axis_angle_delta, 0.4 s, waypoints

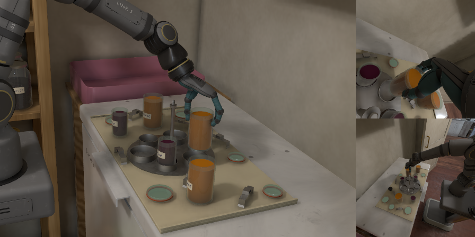R 542 -22 137, 1 0 -100, 76 -65 1, 52, tips 13 6 105, 18 72 105, 3 71 105. Base. Camera 71 -927 562, 38 84 -39, 92 -39 5

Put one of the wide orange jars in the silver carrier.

position: -0.3 1.2 -1.6; rotation: 0.32 0.92 -0.23 0.2; gripper: 3.8; thumb: 0.0 3.1 -0.6; index: -0.1 -2.0 -0.3; middle: 0.1 -1.2 -0.2
base: 0.0 -0.1 0.0
